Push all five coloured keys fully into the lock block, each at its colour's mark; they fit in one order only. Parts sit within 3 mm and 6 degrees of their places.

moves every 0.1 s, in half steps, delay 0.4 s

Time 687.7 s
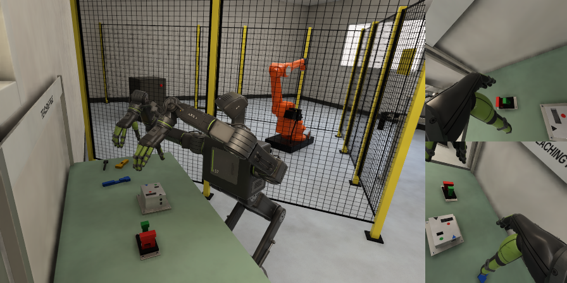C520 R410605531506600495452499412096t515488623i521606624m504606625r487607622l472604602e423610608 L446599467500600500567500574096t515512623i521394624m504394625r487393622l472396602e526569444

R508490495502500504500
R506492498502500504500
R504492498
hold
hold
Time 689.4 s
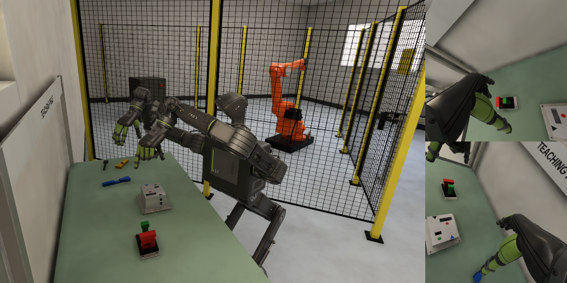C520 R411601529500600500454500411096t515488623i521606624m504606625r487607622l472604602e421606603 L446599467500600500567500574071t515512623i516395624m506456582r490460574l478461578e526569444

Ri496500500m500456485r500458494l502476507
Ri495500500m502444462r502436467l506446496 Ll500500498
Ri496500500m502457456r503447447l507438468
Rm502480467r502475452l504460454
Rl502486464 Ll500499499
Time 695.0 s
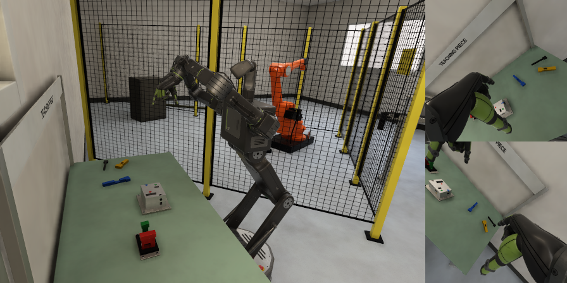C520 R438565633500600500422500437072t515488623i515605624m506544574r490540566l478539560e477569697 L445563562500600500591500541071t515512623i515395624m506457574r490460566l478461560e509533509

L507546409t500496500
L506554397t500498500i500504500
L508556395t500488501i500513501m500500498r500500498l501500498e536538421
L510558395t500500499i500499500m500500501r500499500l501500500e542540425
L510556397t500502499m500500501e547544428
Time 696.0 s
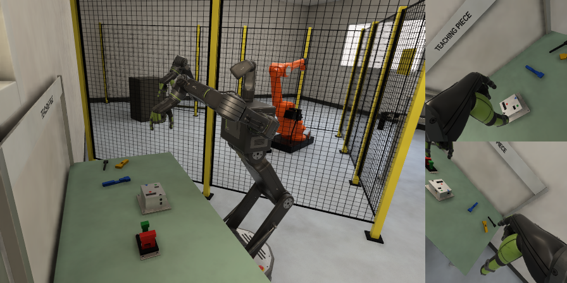C520 R437565632500600500422500437072t515488623i515605624m506544574r490540566l478539560e477569697 L446583527499600501591500541048t515497625i515411626m506457574r490460565l479461559e521548478

L508556395e554536466
L508556395e548536472
L508558395e544538477
L508558395e539536481
L508558395e533534485
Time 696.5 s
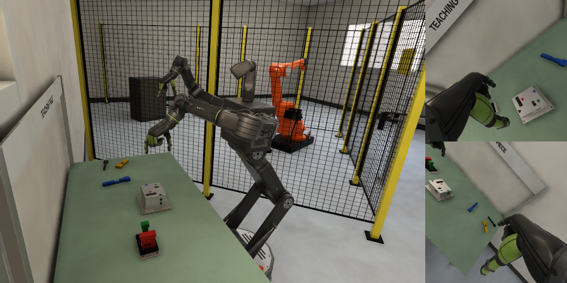C520 R437565632500600500422500437072t515488623i515605624m506544574r490540566l478539560e478569697 L448601495500600500591500541055t515501624i515405625m506457575r490460566l479461560e535562464

L508558393e523526490
L506556395
L506554395
L508558397
L507556403
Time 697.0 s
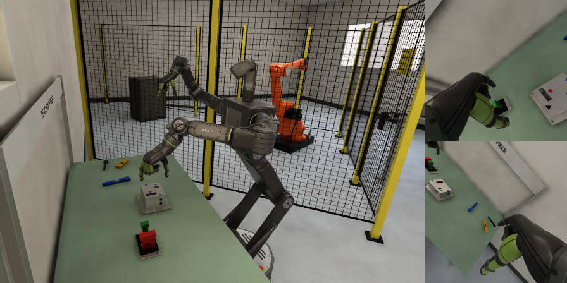C520 R437565632500600500422500437072t515488623i515605624m506544574r490540566l478539560e478569697 L449617466500600500591500541055t515501624i515405625m506457575r490460566l479461560e547571458

L506552419
L504546452
L503538482
L502518498
hold
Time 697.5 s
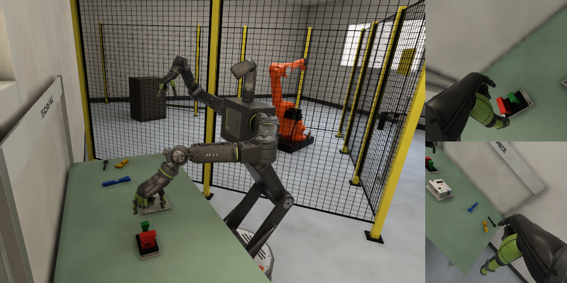C520 R438565632500600500422500437072t515488623i515605624m506544574r490540566l478539560e478569697 L451634437500600500591500541055t515501624i515405625m506457575r490460566l479461560e549579457

hold
hold
hold
hold
hold
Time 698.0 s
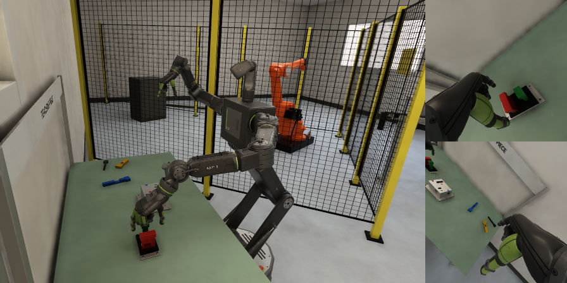C520 R438565632500600500422500437072t515488623i515605624m506544574r490540566l478539560e478569697 L451642431500600500591500541055t515501624i515405625m506457575r490460566l479461560e547583457

L502496502
hold
L502496502
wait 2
L502520500t500493500i500505500
L502540500
L502544500e488512503
L502534500500498500500t500494500i500505500
L502518500t500494500i500505500
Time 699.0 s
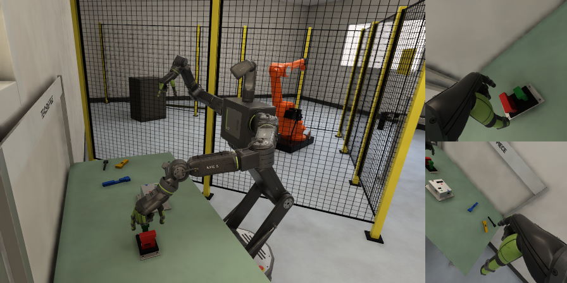C520 R438565632500600500422500437072t515488623i515605624m506544574r490540566l478539560e478569697 L451642431500600500591500541055t515501624i515405625m506457575r490460566l479461560e547583457

Li500505500
Lt500495500i500505500
Lt500496500i500505500
Li500505500
Lt500497500i500505500
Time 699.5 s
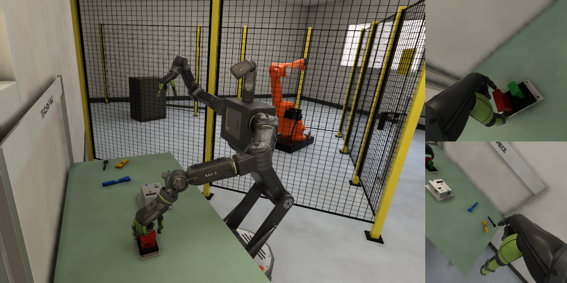C520 R437565632500600500422500437072t515488623i515605624m506544574r490540566l478539560e477570697 L451651431500600500591500542040t515491624i516414625m506457575r490460566l479461560e546586458

Lt500497500i500505500
Lt499500500i500501500
Lt501485498i501515498m500500498r500500498l500500498
Lt502470493i503530493m500500497r500500497
Lt504459488i505540487l501500497
Lm500500497r500500497l501499497
L502498502t503459487i500541485m500500497r500500497
L502496504t504458486m500500497l501500498
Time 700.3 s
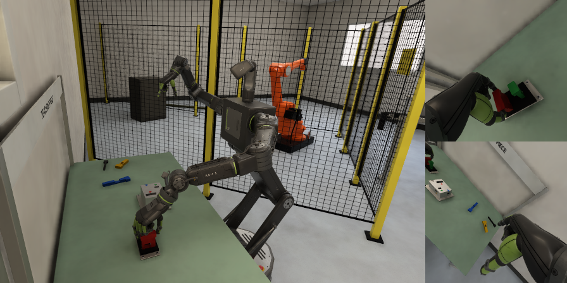C520 R438565632500600500422500437072t515488623i515605624m506544574r490540566l478539560e477570697 L451651431500600500591500542031t515485624i515421625m506456574r490460565l479461559e546586458

L502480502t503482492i496511496m500500497r500500497l500500498
L502462502t505481492i500516493m500500497l500500498
L502458500t502511506i497487507m500500506r500500505l500501505
L502474500t504509506i498489506
Lt503506505i497491505
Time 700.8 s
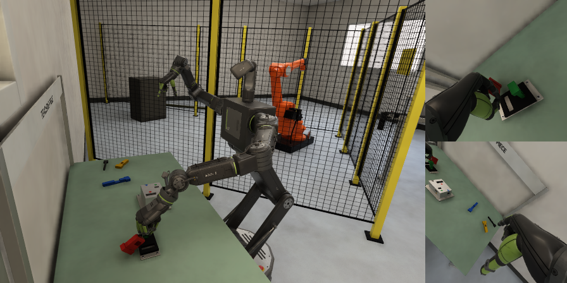C520 R438565632500600500422500437072t515488623i515605624m506544574r490540566l478539560e477570697 L451651431500600500591500542000t513457618i519450618m506456569r490460561l479460555e546586458

Lt501499502i499500502
Lt500495500i500504500
Lt500494500i501506500
Lt500495500i501506500 B500501500
Li500505500 B501507499
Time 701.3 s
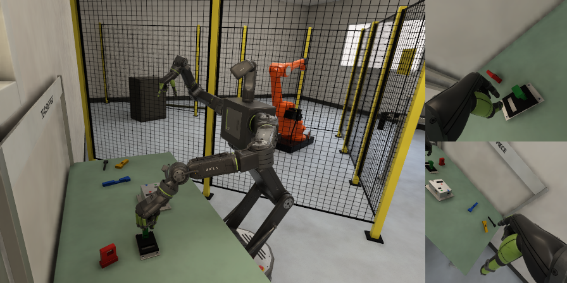C520 R438565632500600500422500437072t515488623i515605624m506544574r490540566l478539560e478570697 L451645431500600500591500542001t515465624i516440626m506457574r490460566l479461560e547584457

Lt501488496i502512495m500500499l500500499 B503518498
Lt503473488i505527487m500500497r500500498l500500498 B505531496
Lt504468484i506530483r500500497l501500497 B506543495
Lt503478490i504521490m500500497r500500497l501499497 B507552494
Lt503488495i503512495m500500497r500500497 B508556494
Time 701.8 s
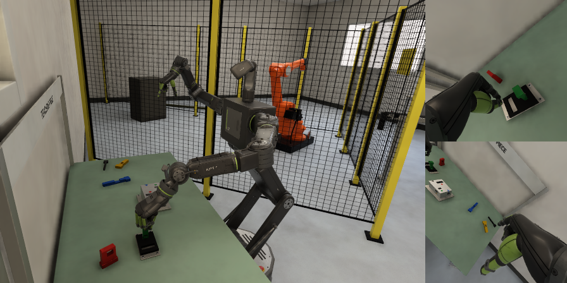C520 R438566632500600500422500438072t515488623i515605624m506544574r490540566l478539560e478570696 L451644430500600500591500542000t515459625i516446626m506456574r490460566l479461560e547584456

Lt502498499i501503499m500500497r500500497l501500497 B509555494
Lt501499498i500502499m500500497r500500497l500500498 B509553494
Lm500500497l500500498 B507548494
Lr500499499l500499499 B506540495
Lt501497499m500500499r499498500l500499500 B504529497
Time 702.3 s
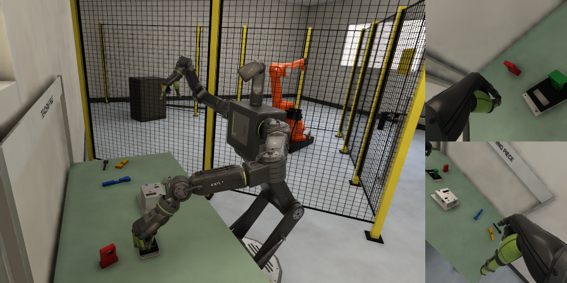C520 R445565609500600500421500439072t515488623i515605624m506544574r490540566l478539560e486569674 L455645408500600500592500540000t513456624i518448626m506456571r490460562l479461556e551584433

Lm500500501 B502515498
hold
hold
hold
hold
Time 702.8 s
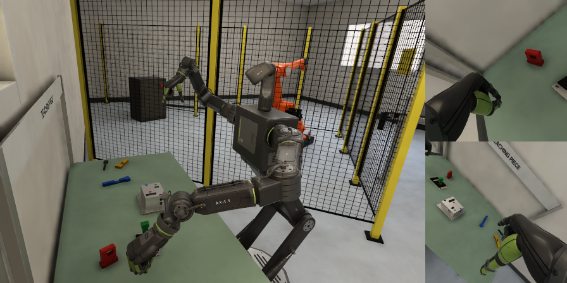C520 R452565586500600501420500441072t515488623i515605624m506544574r490540566l478539560e494570652 L458645385500600501592500538000t514458623i517447625m506456567r490459560l479460554e554583410

hold
hold
hold
hold
hold
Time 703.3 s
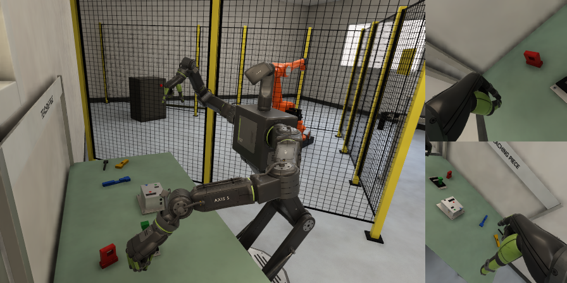C520 R452566589500600500419500441072t515488623i515605624m506544574r490540566l478539560e495570651 L457644387500600500593500538000t514458623i517447625m506456568r490459560l479460554e554584409

L493490513494510498500t501499500i500501500m500500501r500500501l500500501
R502498500 L484482523488520497500t500511501i499489502m500500503r500500502l500500502
L475474536484530495500t500524501i498477501m500500505r500502503l500500503
L469470546477540494500t500528500i498473500m500500506r500502504l500500502
L466474553474544496500t501521500m500501503l500500502
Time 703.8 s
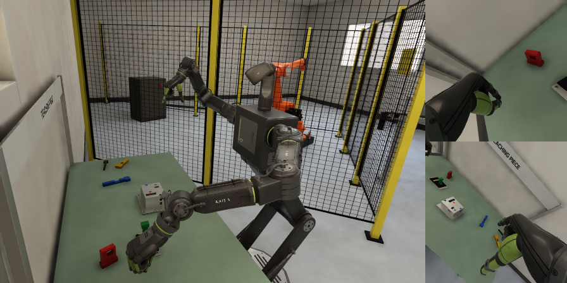C520 R452565588500600500419500441072t515488623i515605624m506544574r490540566l478539560e495569651 L457644386500600499593500537000t514458623i517447625m506456568r490459560l479460554e554584409

L466480553472546498500t501510499m500500502
L468490553472546502500t501503500r500499501
L466498553472548504500i500500499r500499501e479496510
L468502553474546506500r500499501l501501501
L468502553475546508500t500499500i500501500
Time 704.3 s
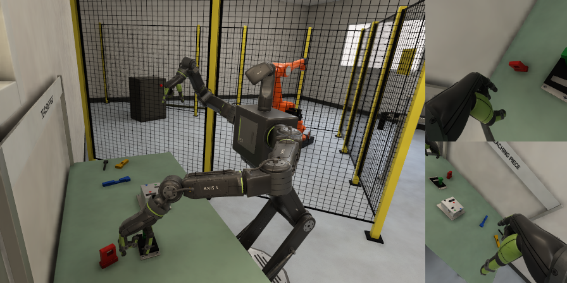C520 R452565588500600500419500441072t515488623i515605624m506544574r490540566l478539560e495569651 L449638397501598479600500504032t514486624i515420626m506457574r490461565l478460558e548581411

L470510550475546510500
L470520548477546514500l500501501
L471528546479544516500i500501499
L475532540481538515500
L484534527487528511500i500501500
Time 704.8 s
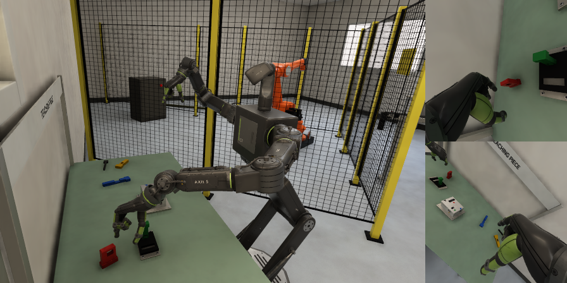C520 R452565588500600500419500441072t515488623i515605624m506544574r490540566l478539560e495570651 L438638411482589457592500460034t515487624i515419626m506456574r490460566l479460559e543581413

L493530515492516507500
L498516506498508502500
L502504502
hold
hold
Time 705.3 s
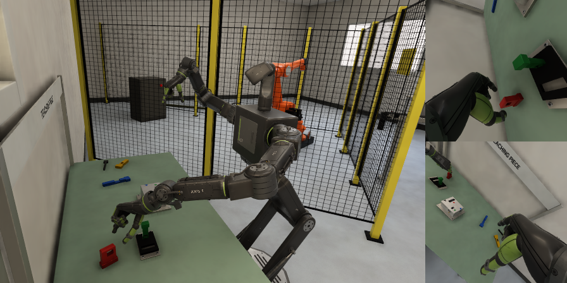C520 R452565588500600500419500441072t515488623i515605624m506544574r490540566l478539560e495570651 L430646421456577454573500431033t515487624i515420625m506456574r490460566l478461560e540587415

hold
hold
hold
L504498498
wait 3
Rt500511501i500490501 L495514492500500502500t500495501i500505500
L487532485
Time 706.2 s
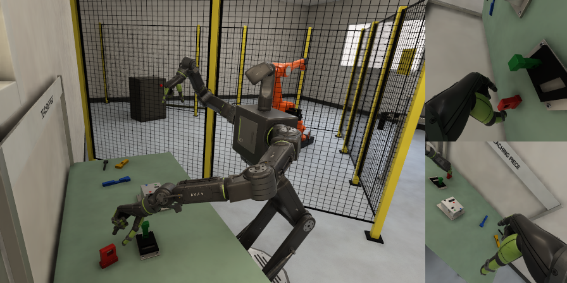C520 R452565588500600500419500441072t515488623i515605624m506544574r490540566l478539560e495570651 L430648421455577454571500430033t515486624i515421626m506456574r490460566l478461560e539589416

Rt500508501i500491501 L481546481t500495500i500506500
Rt500503501i500495501 L478548478t500495500i500506500
Rt500501500i500499500 L483540481t500495500i500506500
L489528485498500502500t500496500i500506500
L495512492t500495500i500506500
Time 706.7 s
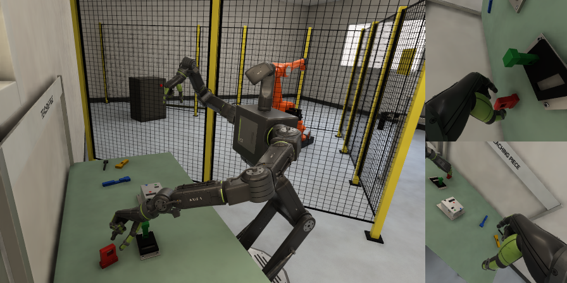C520 R452565588500600500419500441057t515498624i515596625m506544574r490540566l478539560e495570651 L428653419455577455571500430027t515483625i515425626m506456574r490460566l478461560e538591417

L502502496t500495500i500506500
Lt500495500i500506500
Lt500495500i500507500
Lt500495500i501507500
Lt500495500i501507500
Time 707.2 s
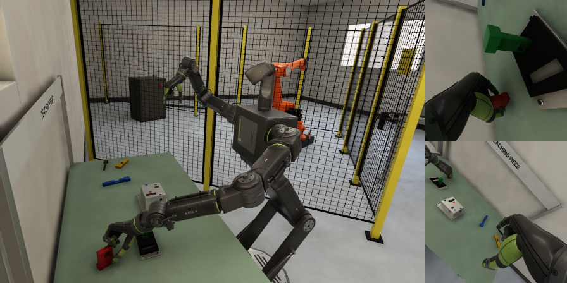C520 R452565588500600500419500441055t515499624i516594625m506544574r490540566l478539560e495570651 L424661416454576454571500430016t515476625i515433626m506457574r490460566l478461560e533599422

Lt499494500i500504500
Lt500498499i500504499
Lt502484494i503518493m500500498r500500499l501499499
Lt503470487i506531484m500500497r500500497l501500497
Lt505460480i508538476
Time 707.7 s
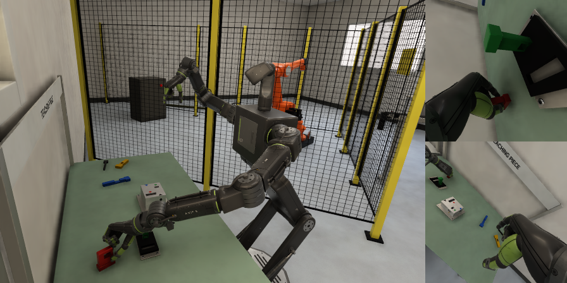C520 R452565588500600500419500441055t515499624i515594625m506544574r490540566l478539560e495570651 L424661415454576454571500430006t515470625i516441626m506456574r490460566l478461560e533599422

Li508537477m500500497r500500497l501500497
Li508537477m500500497r500500497l501499497
Lm500500497
Lm500500497r500500497l500500498
L502494500m500500497r500499497l500500498
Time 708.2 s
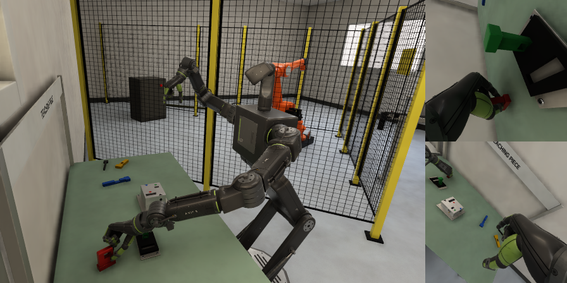C520 R452565588500600500419500441055t515499624i515594625m506544574r490540566l478539560e495570651 L424661415454576454571500430002t515468624i517444625m506456572r490460563l479461557e533599422

L502474500e498476494
L502448502500498498500m500500497r500499497l500499498e499460490
L501418510504496496500e501450488
L502406522511494491500e495446492
L499424542521490480500m500499497r500499499l500499499e479452508
L497452560530484470500e460468527
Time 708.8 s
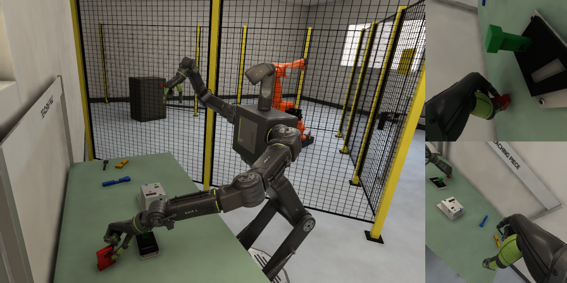C520 R452565588500600500419500441055t515499624i515594625m506544574r490540566l478539560e495570651 L424659415454576454571500430002t515468624i516444625m506456567r490459559l479460553e533597422

L495470569535482465500e451478540
L493468569538482469500r499499499
L495472571538482469500
L497474568540482471500
L497472568540482473500
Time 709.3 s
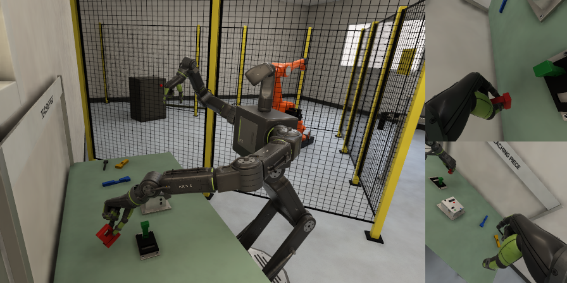C520 R452566588500600500419500441055t515499624i515594625m506544574r490540566l478539560e494570651 L424642425470588463577499436003t515468624i516444625m506455563r490458557l478459551e529585422

L499476566540480475500
L499478566542480475500
R502498496 L499478564542482477500
R497508484496492504500 L499478566543482479500
R488520471491484509500 L501480566545482481500
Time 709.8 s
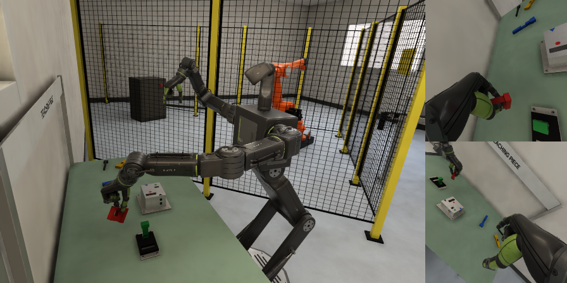C520 R452565588500600500419500441055t515499624i515594625m506544574r490540566l478539560e495570651 L423635445502600497586497449003t515468624i516444625m506455563r490458556l478459551e517582435

R478532453485478515500 L503480566547482480500
R473542440481472517500 L503480566545482483500
R467548432477466518500 L503482566545482485500e508520495
R464552426473462518500 L503482566547480486500
R462554425471462518500 L503482566547480488500
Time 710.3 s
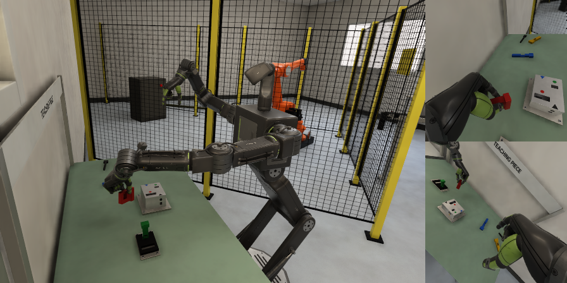C520 R450568585497600497423496436055t515499624i515594625m506544574r490540566l478539560e495571652 L423629466520590539593495464003t515468624i516444625m506455563r490458556l478459551e509584446

R460556425469464516500 L505482568547482488500
R460558425469462512500 L505482570549482490500
R460556427469462510500 L505484570550482492500
R458558425467464509500 L505484570550482494500
R458558425466466507500 L505484572548482496500t507461480i508537478r500499500
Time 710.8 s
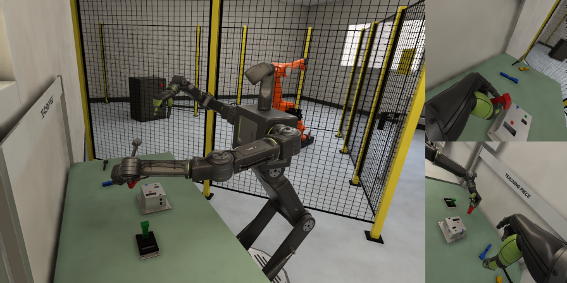C520 R441580567487596475446472421055t515499624i515594625m506544574r490540566l478539560e497576653 L422624484521564574597494477003t515468624i516444625m506455563r490458556l478459551e511592444

R463552433470468504500e439556434 L505484566546482497500
R467544440474470504500e444560428 L507484560542484499500e517574535
R477532456480478504500e459558437 L505488546532488500500e513562539
R488520469486486501500e474548450 L504492530520492500500
R497508484e488526473 L505492514510496501500
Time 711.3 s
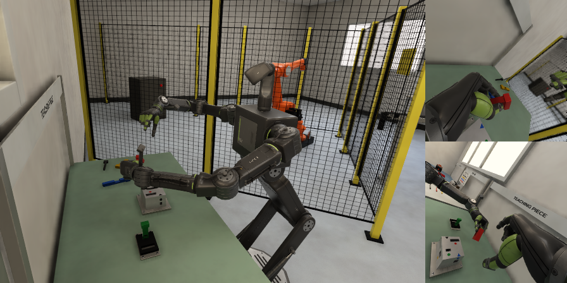C520 R428596544494581441481441421055t515499624i515594625m506544574r490540566l478539560e485585644 L422618506509518598599493492003t514468624i516444625m506455563r490457556l478459551e517607443

R502500494500498500500
R504496500
hold
R504498498t500505500i500493500
R506498494510502503500
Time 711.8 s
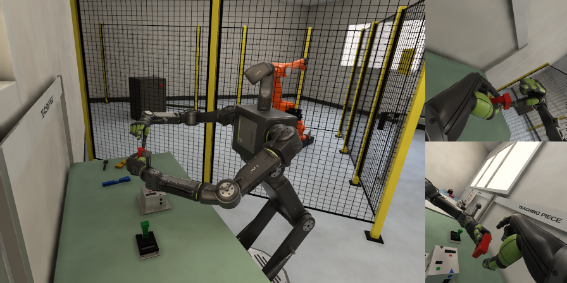C520 R421604533505570428495429430055t515499624i515594625m506544574r490540566l478539560e476598630 L422615517499493600600493501003t515467624i516444626m506455563r490457556l478458551e521620449

R509498487520504504500t500505500i500493500
R515498481530506504500t500505500i500493500
R516504477535506505500t500505500i500494500
R512514477522504504500t500505500i500494500
R506522477510502503500t500505500i500494500
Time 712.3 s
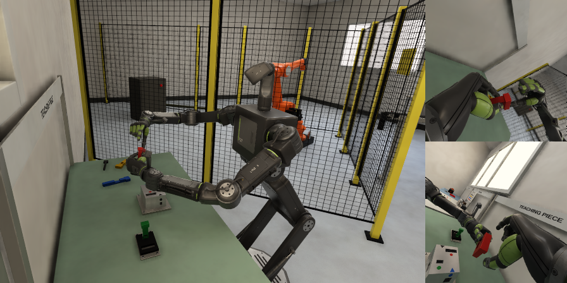C520 R422605533504572431496431428049t515502624i516589625m506544574r490540566l478539560e475597630 L422615517499492600600493501003t515467624i516444626m506455563r490457556l478458551e521620449

R503518488t500504500 L502498500
Rt500504500i499500500
R504498500500500500500t500504500
Rt500504500
Rt500504500
